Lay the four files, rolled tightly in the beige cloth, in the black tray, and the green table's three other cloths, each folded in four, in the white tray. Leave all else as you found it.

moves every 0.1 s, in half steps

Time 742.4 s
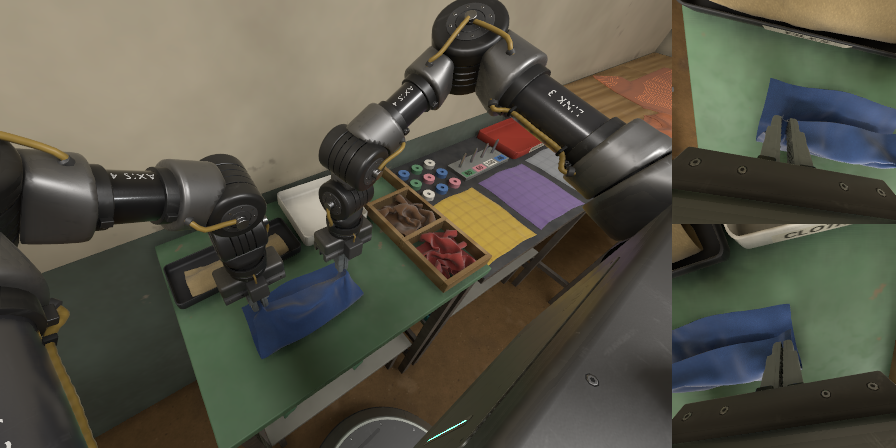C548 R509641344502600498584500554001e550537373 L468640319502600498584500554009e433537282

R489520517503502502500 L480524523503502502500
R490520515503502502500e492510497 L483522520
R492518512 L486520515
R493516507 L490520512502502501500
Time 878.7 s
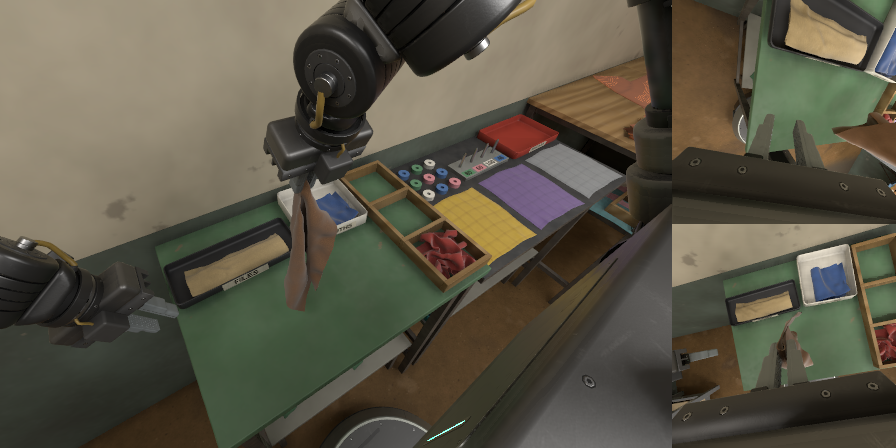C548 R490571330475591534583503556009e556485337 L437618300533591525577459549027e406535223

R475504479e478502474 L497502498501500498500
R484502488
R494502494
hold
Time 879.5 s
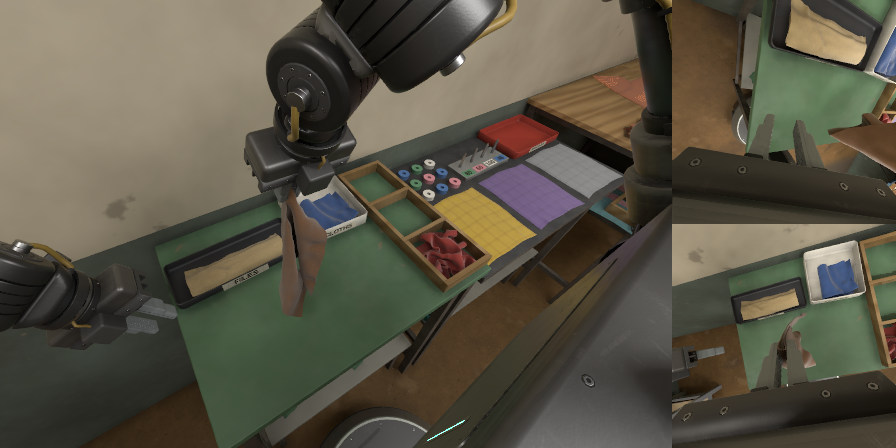C548 R486572327474591534583503556009e553486333 L437618300534591526576458549027e406536223

hold
hold
hold
hold
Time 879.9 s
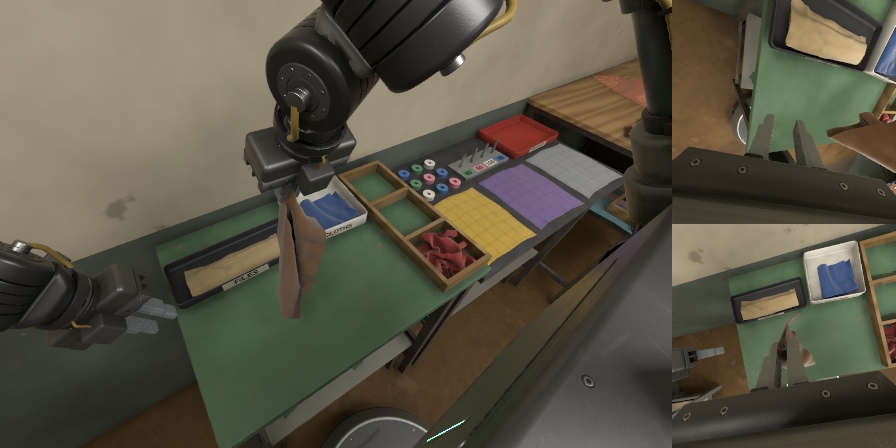C548 R486572327474591534583503556009e553486333 L437618300534591526576458549027e406536223

hold
hold
hold
hold
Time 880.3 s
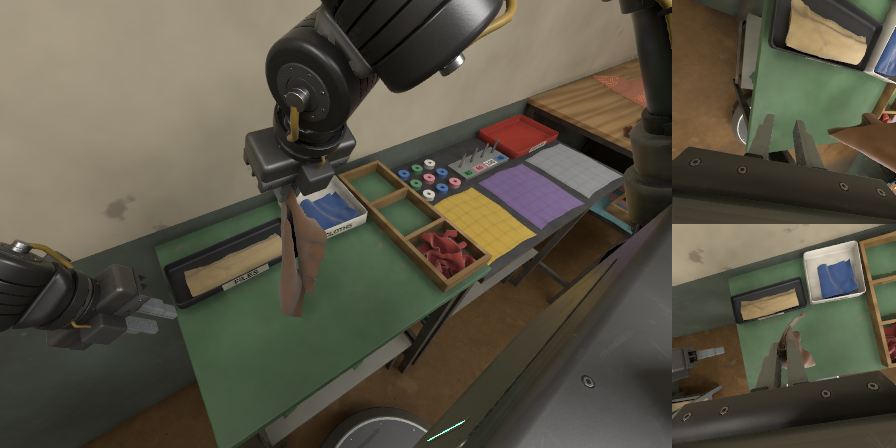C548 R486572327474591534583503556009e553486333 L437618300534591526576458549027e406536223

hold
hold
hold
hold
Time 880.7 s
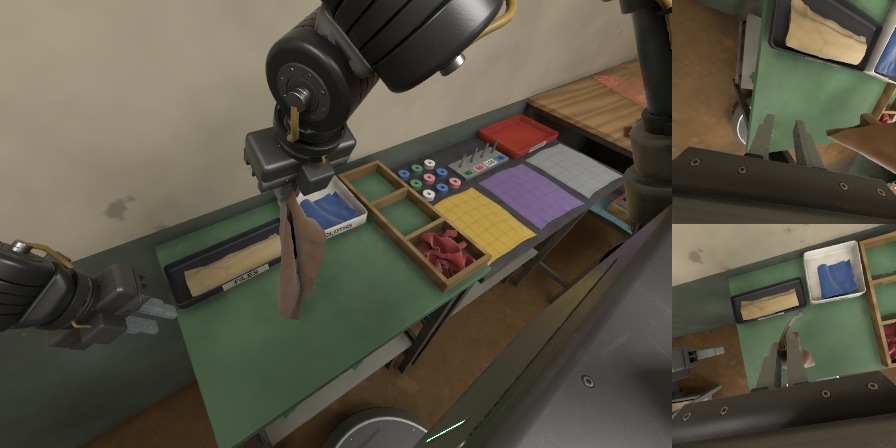C548 R486572327474591534583503556009e553486333 L437618300534591526576458549027e406536223

hold
hold
hold
hold
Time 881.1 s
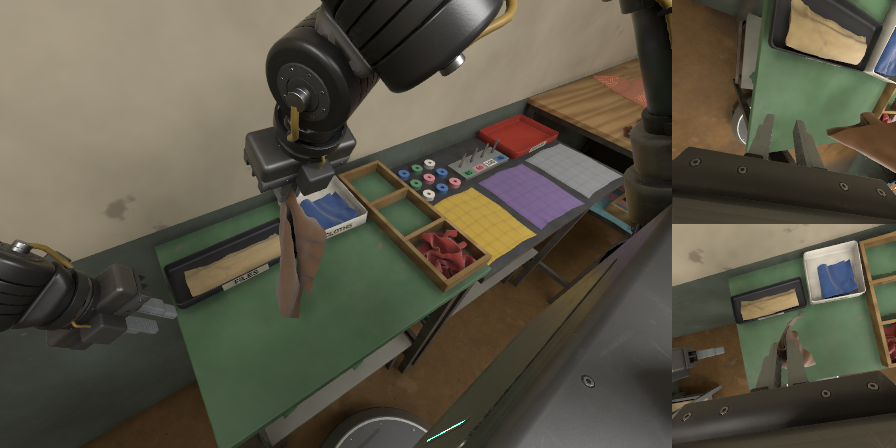C548 R486572327474591534583503556009e553486333 L437618300534591526576458549027e406536223

hold
hold
hold
hold
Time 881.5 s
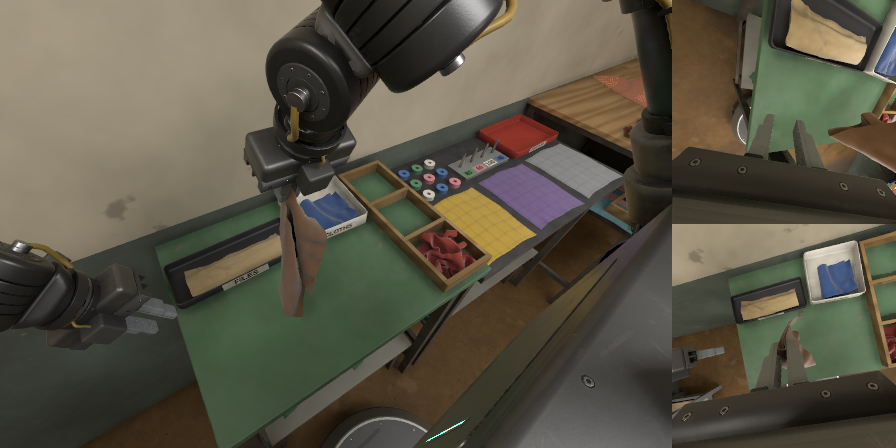C548 R486572327474591534583503556009e553486333 L437618300534591526576458549027e406536223

hold
hold
hold
hold
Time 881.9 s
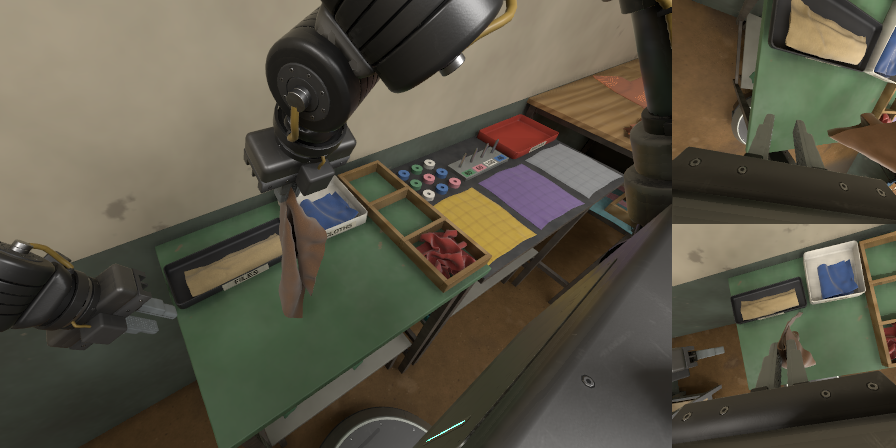C548 R486572327474591534583503556009e553486333 L437618300534591526576458549027e406536223

hold
hold
hold
hold
hold
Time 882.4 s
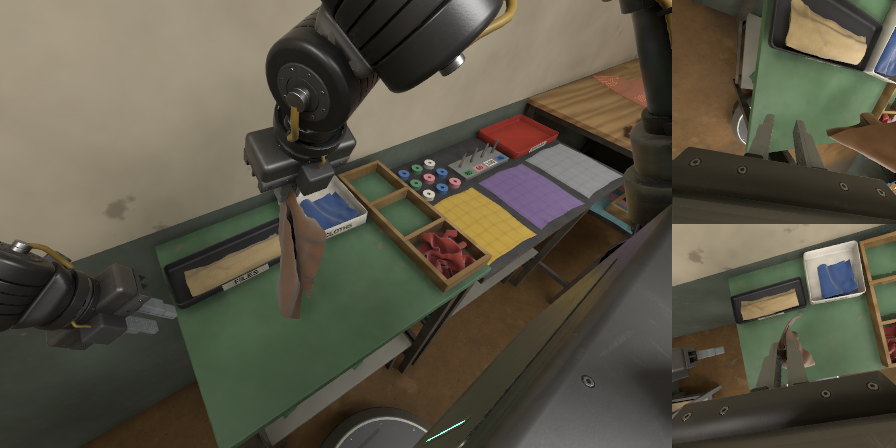C548 R486572327474591534583503556009e553486333 L437618300534591526576458549027e406536223

hold
hold
R499512487498500499500
R495526475
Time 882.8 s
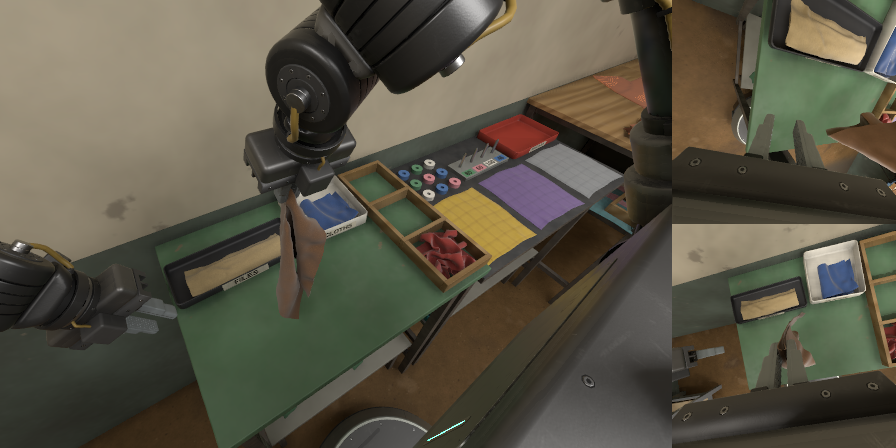C548 R486573326474591533583503556009e552486333 L437618300534591526576458549027e406536223

R494540468497500498500
R497548467495500497500
R505550477495500497500
R514550493494500498500
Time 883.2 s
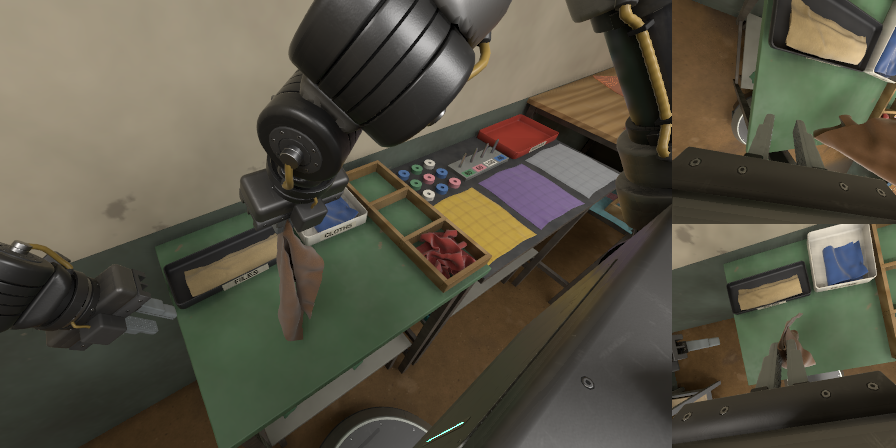C548 R485582320476592531583503555009e546491332 L437618300534591526576458549027e406536223

R521552504492498502500
R525552509491498504500
R527552513491498504500
R527552513492498502500e503526540
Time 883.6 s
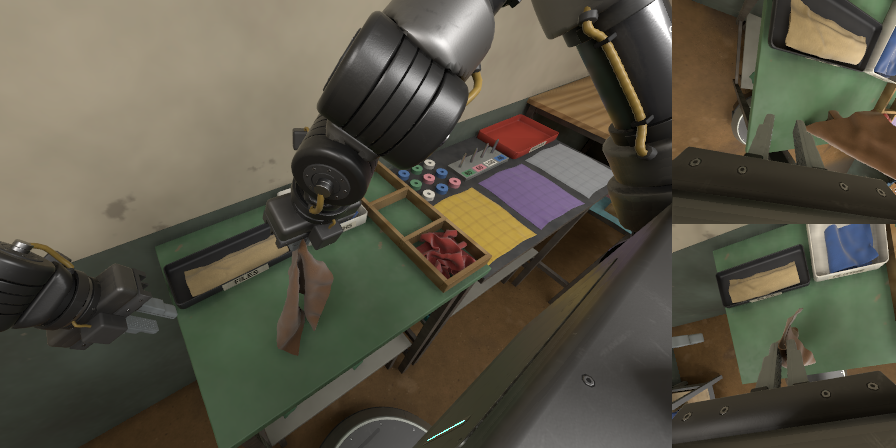C548 R490593321474593525583508556009e545497341 L437618300534591526576458549027e406536223

R527550513492498502500 L503500502
R528548516492500502500 L508502505499502502500
R529548518492500502500 L514504511498502503500e505488525
R531550522492498502500 L520504517498504506500
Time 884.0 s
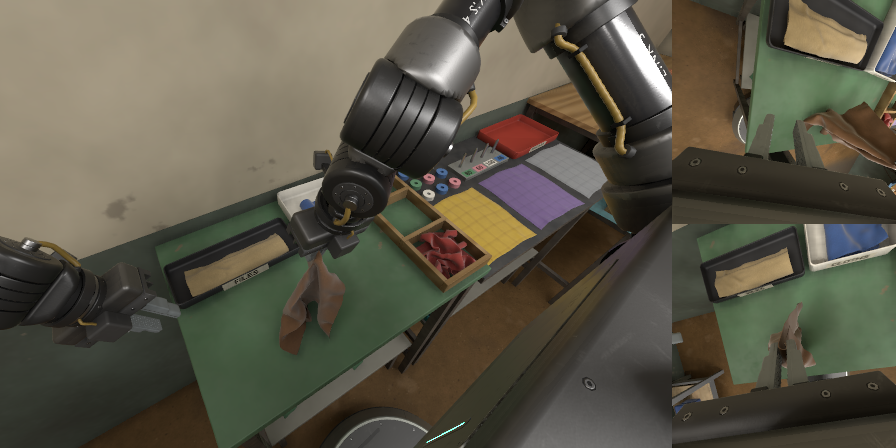C548 R495602324473594520582512556009e547504350 L438618301533591525577458549027e406535225

R534550522493498500500 L523504520497506508500
R534548522493498500500 L526504522496506510500
R534546522493498500500 L527504524496506510500
R534546522492500502500 L529506526497506508500
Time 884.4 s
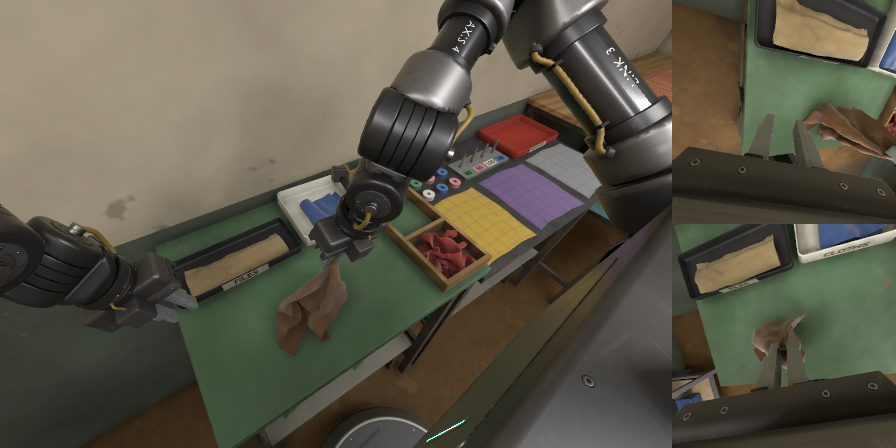C548 R502614329472595514581516556009e550512361 L443619306528594522582465546027e408532234

R534546524492500502500 L528506527497506508500
R533546523491498499500e530542545 L530508527497508508500
R534548524491498499500 L531508529496510510500
R539550525493500500500 L533510530496510510500
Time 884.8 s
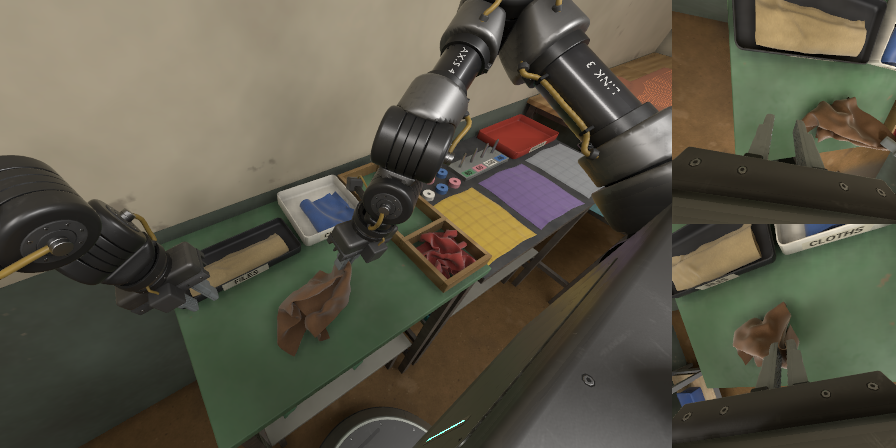C548 R510624334472596507581519556009e556522371 L450621312523596518586471542027e412531246

R541552529493500500500 L537512535495512511500
R543552530491498499500 L542514539495514511500
R541552529491498499500 L543514540495514511500e541490576
R539550528493498500500 L540514537495514511500e545492574
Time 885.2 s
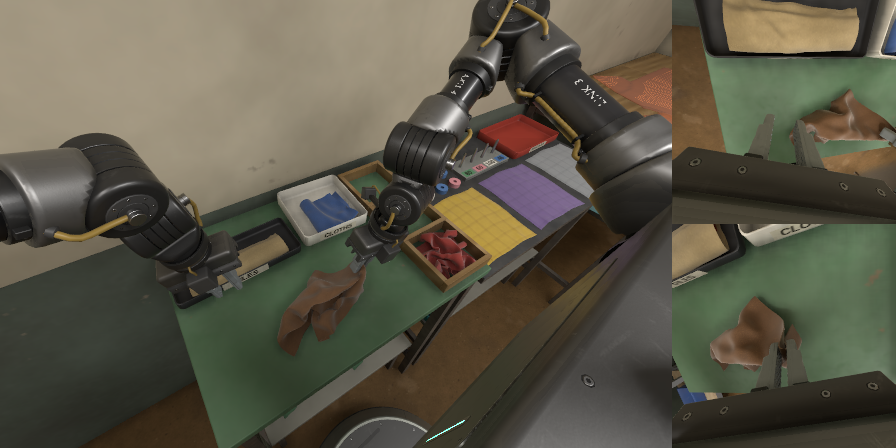C548 R518635340472596501580522555009e568535381 L458624319517598513592479534027e419530261

R534544524493500500500 L536512533496512510500e543496566
R532538520494500498500 L532512528497510508500
R522526514496500500500 L522508521498508506500
R513516509 L515506514500506504500
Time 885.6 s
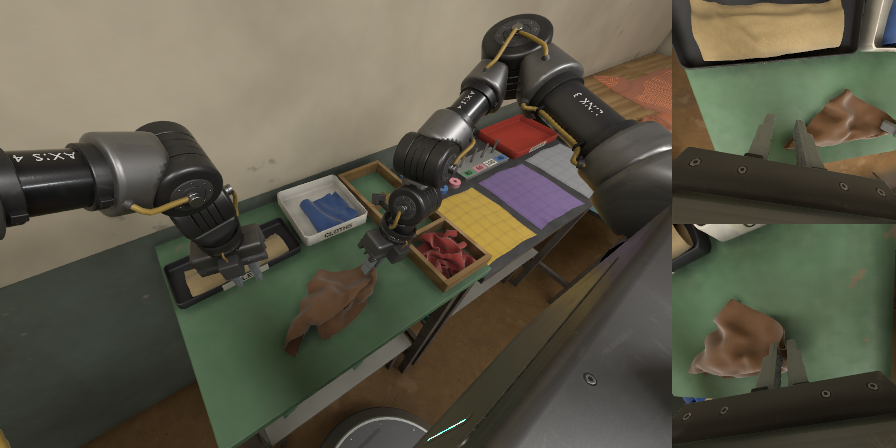C548 R525643344472596497580525554009e578544386 L465626326512599509595486527027e427529272

R507508504
hold
L499500497500500500500
hold
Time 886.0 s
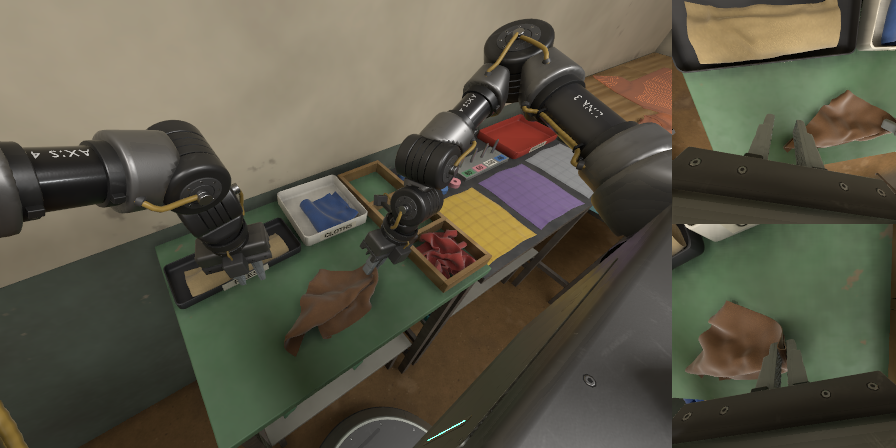C548 R526644345472596497580525554009e579545387 L466627326511599509596487526027e428529274

hold
L502498501
hold
hold
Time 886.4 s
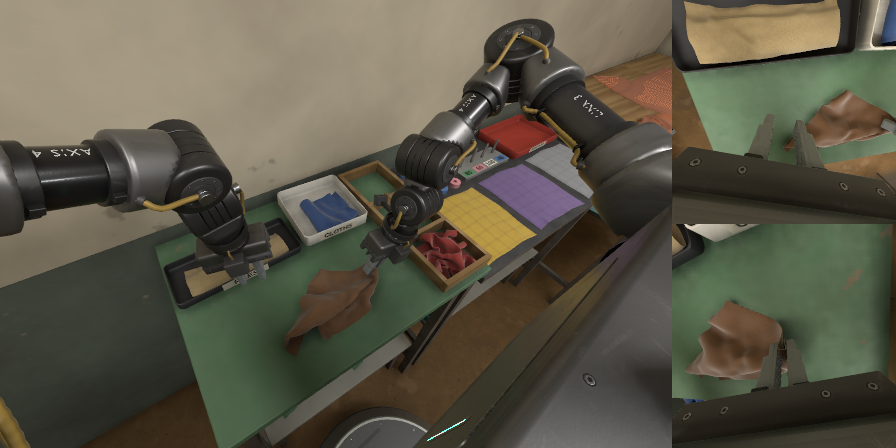C548 R526644345472596497580525554009e579545387 L466627326511599509596487526027e428529274

R500500500498500503500 L510504506499502502500
R500500500496502507500 L525510516498504503500
R503500499492504512500 L545516526497508505500
R504502500490506515500 L561520534497512505500
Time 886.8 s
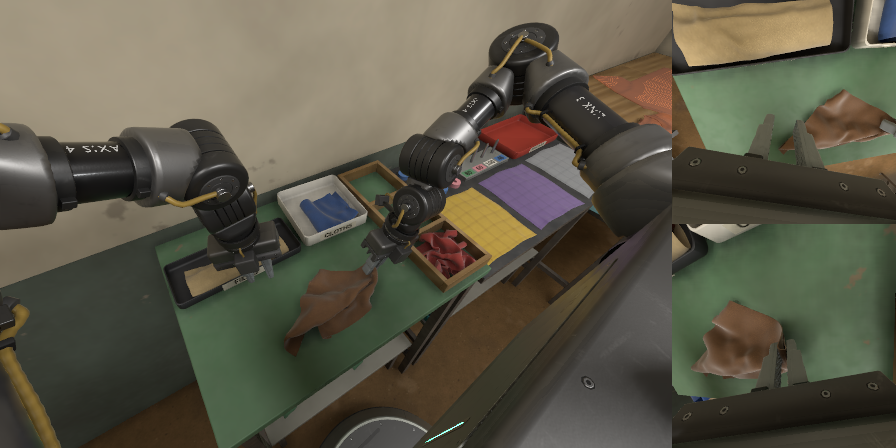C548 R525644345468595495580530552009e584547388 L470629329509599507597489523027e433530280

R504502500488506519500 L570524540496512507500
R503502499487508520500 L573526542496512507500
R503502499490508520500e566536509 L567528536496512507500
R501502498491506518500 L558526532498510506500
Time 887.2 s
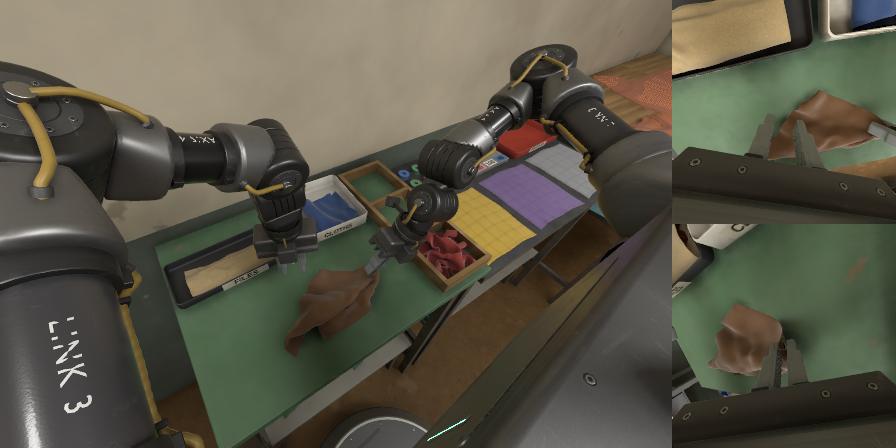C548 R526645345455589490578544545009e599555390 L485634338505600503599495515027e448534293

R499500497490506515500 L549526527500510504500
R499500497490506515500 L547526523498510503500e558514535
R501502498491506513500 L544526521498508503500
R503502499493506515500 L543528518498508503500
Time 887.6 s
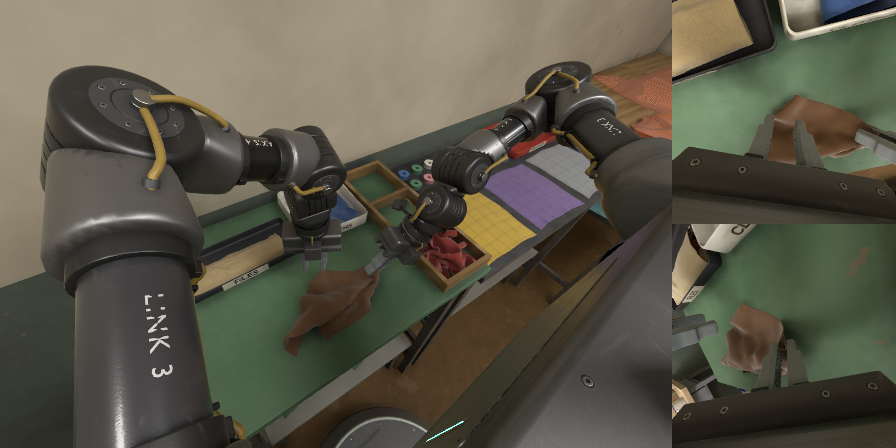C548 R526645345446583486574555538009e610561390 L495640343502600501600498508027e460538301

R502500501494506513500 L537528516498508503500
R500500500494506510500 L532528513498506503500
R500500500496504507500 L520526510
L513526506e511532509
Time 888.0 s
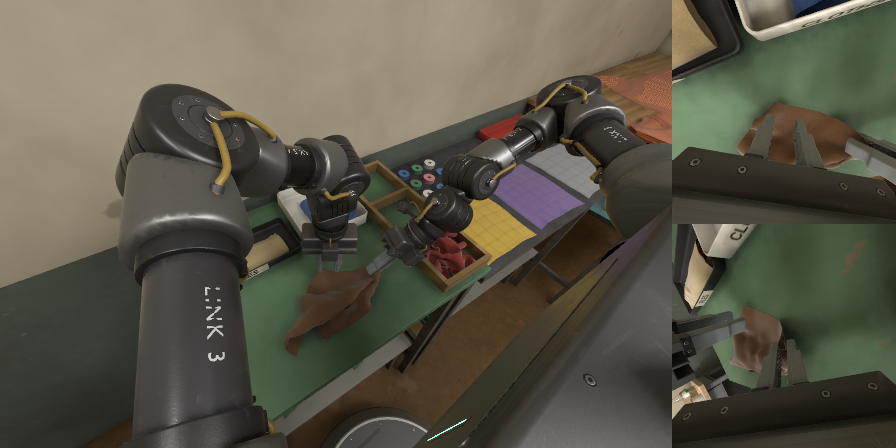C548 R527645345439578485571562533009e617566388 L502646346500600499600500504027e469543305

R499500497499500502500 L507526504e501534506
L504526500e498532503
R500500500 L502522501
L502516501500502500500
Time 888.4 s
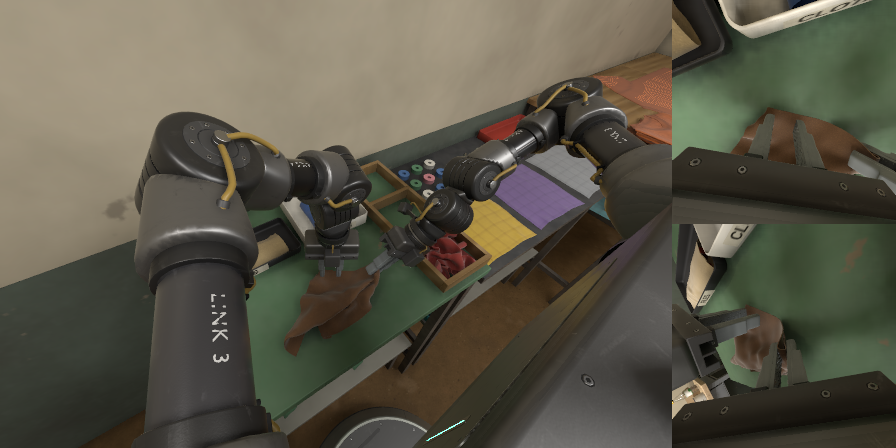C548 R526645345438577485571563533009e618566388 L503651346500600499600500504027e469550306

L502508501
hold
hold
R500498500 L497486498
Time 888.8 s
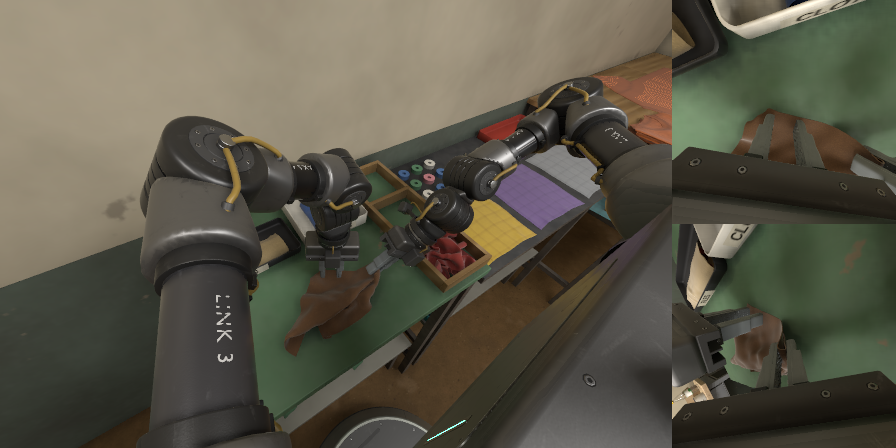C548 R527645345438577485571563533009e618566388 L504652346500600499600500503027e469550306

R500494500501500498500 L492470497502498501500
R503490499502500497500 L488454497
R503486499502500494500 L483446496
R502480501502500494500 L484448495
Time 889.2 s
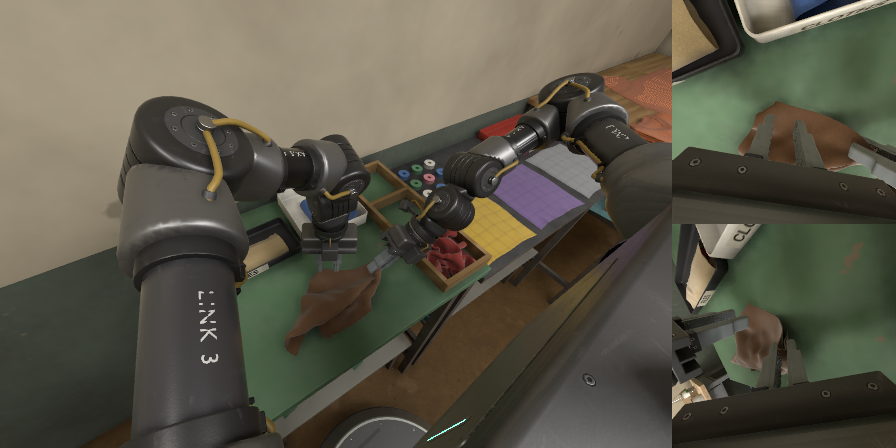C548 R527643345440579486572561533009e616564389 L501644346500600500600500504027e466544305

R502474501502500494500 L489460495500498500500
R508462503504500493500 L493470496
R513448506505500492500e486432500 L493476496
R519442507505500489500 L494480494500498500500
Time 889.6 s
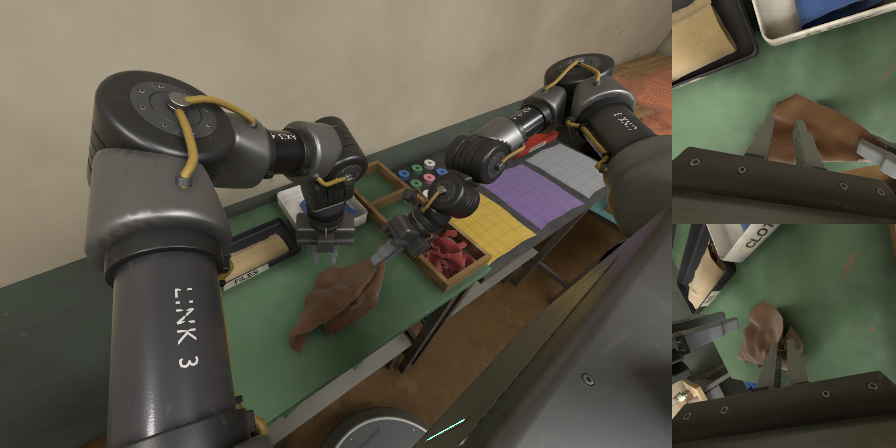C548 R529636346444582488575557535009e614554389 L499637345500600500600500505027e464539303

R521446508505502489500 L496486495
R523462508505502492500 L497490498500498500500
R526480507503500495500 L500494500
R531496508502500497500 L506498502
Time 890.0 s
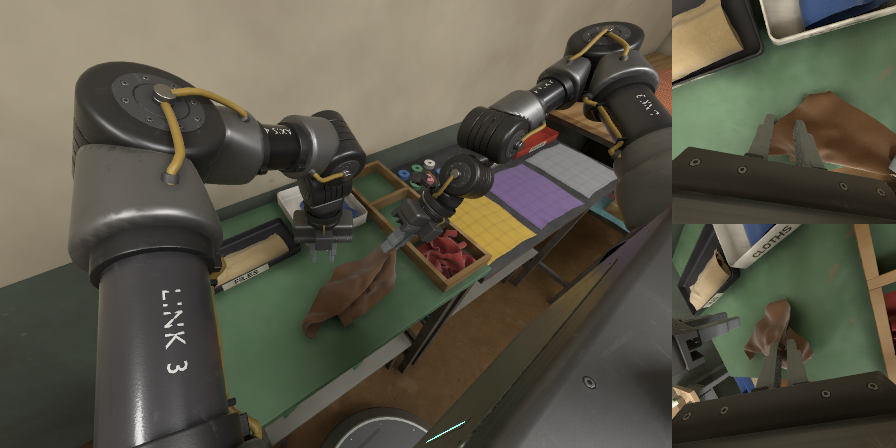C548 R533628347449585491578551535009e616544388 L499634344500600501600500506027e463537302

R532506509 L512500503500498500500
R533512507501500498500 L515500502
R533516504e530494493 L517500504500498500500
R531518503e520482491 L517500504
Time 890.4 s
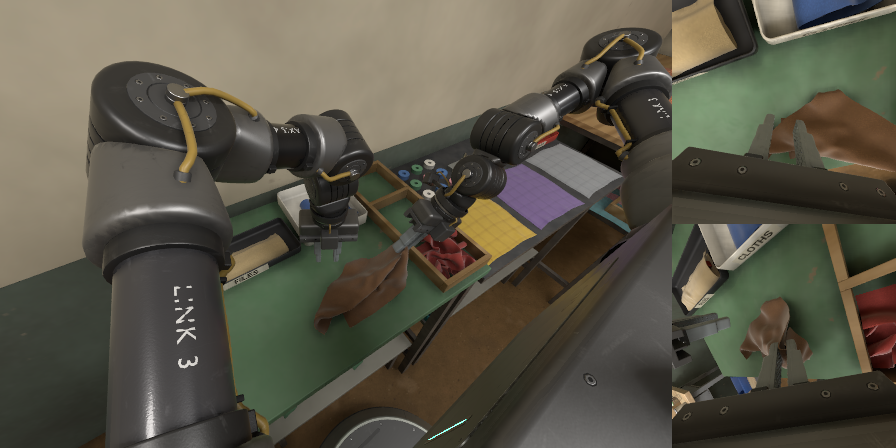C548 R540629349450586491579550536009e623544386 L501634345500600500600500507027e465537303

R527520503e519492493 L518500502500498500500
R525528502e527520496 L521502501
R524534503e538546496 L524504503500498500500
R522538502e535560497 L526504504
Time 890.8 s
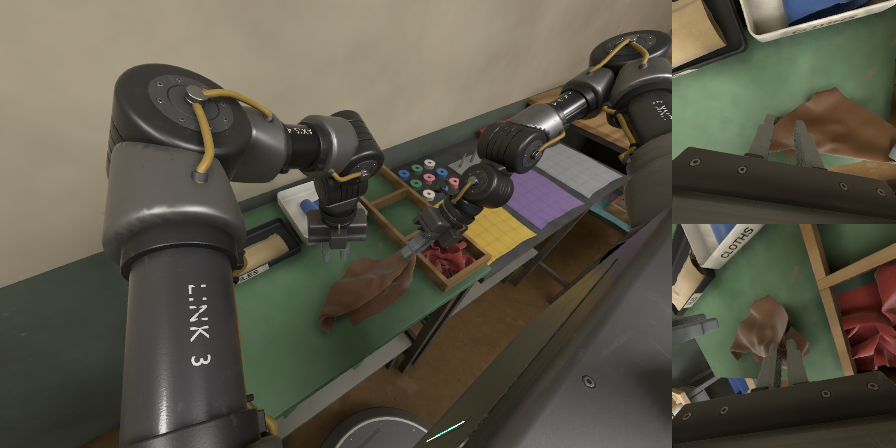C548 R546635349450586491579550536009e629548385 L506635346500600500600500509027e469538304

R521536501e531556496 L524504503
R514528500 L516504501
R510520499 L510504499500498500500
R503508499
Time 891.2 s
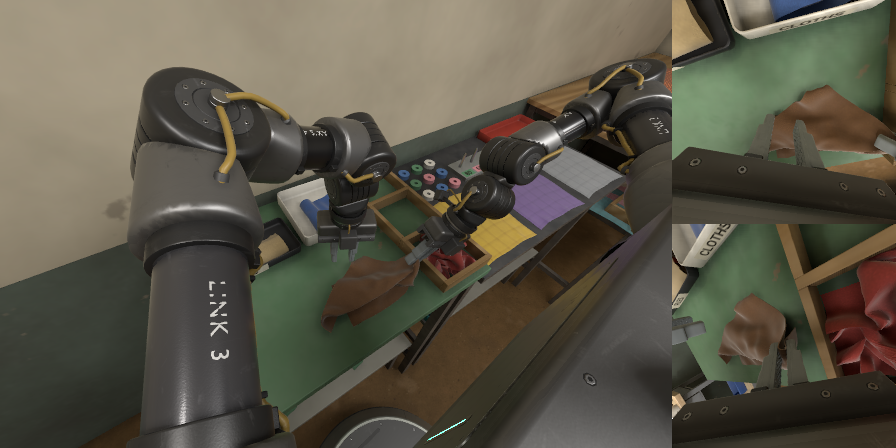C548 R549642349450586491579550536009e634556384 L510635346499600500600501510027e472539305

L501500498
R500500500
hold
hold
R500500500497502501500 L510504506506506499500
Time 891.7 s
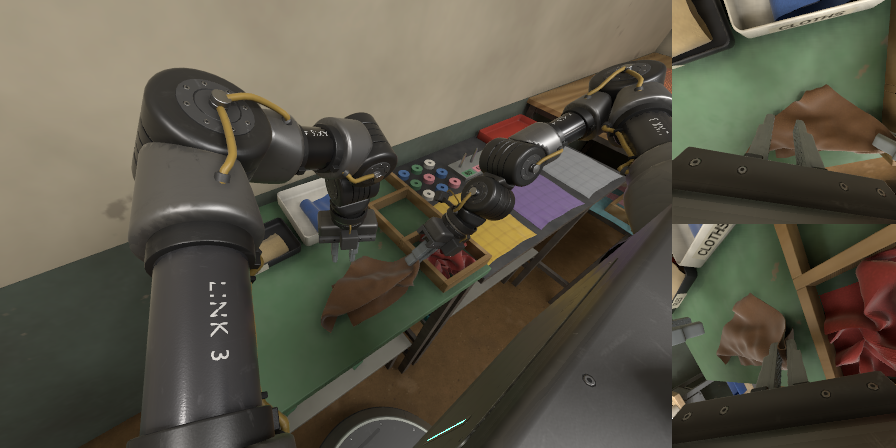C548 R549642350450586491579550536009e634556384 L510636346500600501600500510027e472539306

R500500500492502505500e524516492 L523508512511512498500e502502501
R501500498490504508500 L538514519517518496500
R503502499486506510500 L547518527522522495500
R503502499487506509500 L553522529524526496500
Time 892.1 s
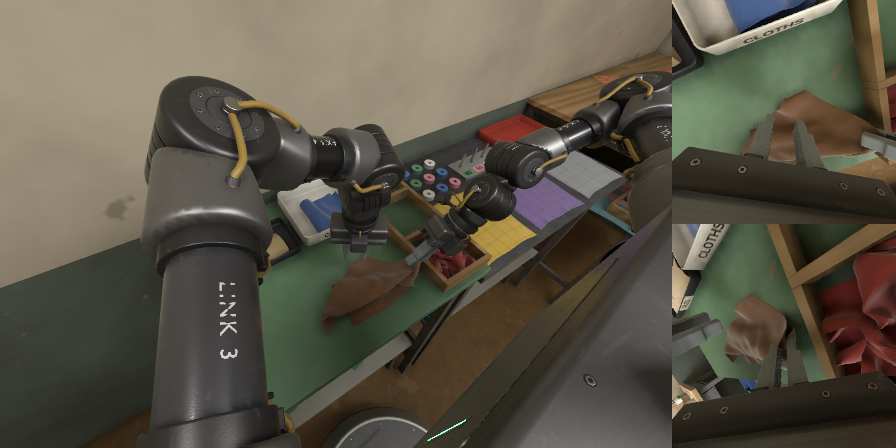C548 R550642350445582486577557528009e640559382 L518639351503599514600497495027e474541306

R500500500490506508500 L551522528520526498500
L544524521512522500500
R500500500496500502500 L537526516506520502500e533526512
L530528512502518504500e522540510
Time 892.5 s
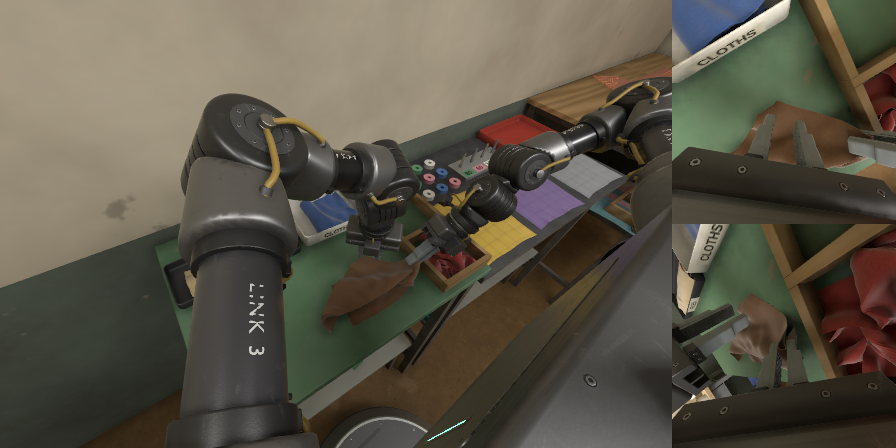C548 R550642350442580484576560525009e644561380 L527644355506598520598499479027e480545309

R501500498500500500500 L523530508501514503500e518550509
Re501506498 L513528506e504544505
R498500499 L506526502e499534502
L503522499502502501500e499526502
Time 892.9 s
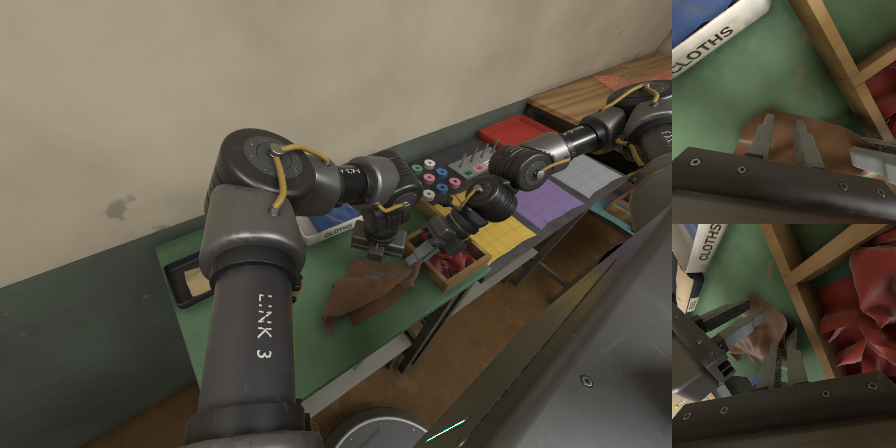C548 R550643349442580484576560525009e644562379 L530650356506598520597500474027e482555310

L500516500e499516502
L500508500500500500500e500510500
hold
hold
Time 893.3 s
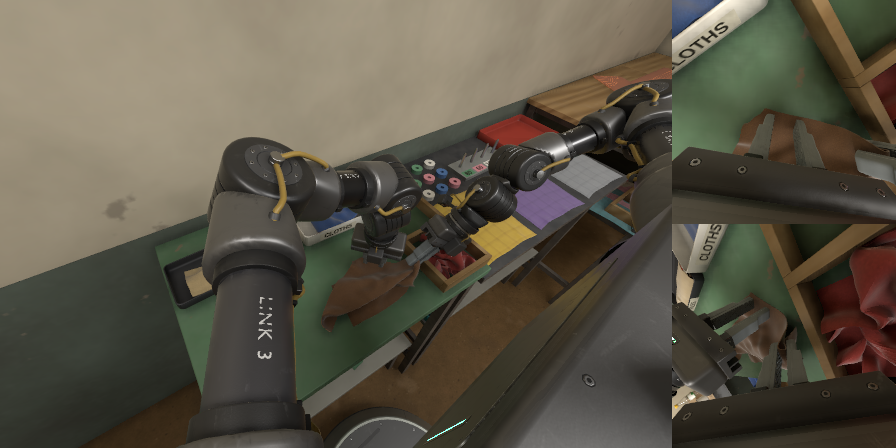C548 R550642350442580484576560525009e644562380 L530652356505598520597500474027e482557310

L500498500500500500497
hold
hold
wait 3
L500502500
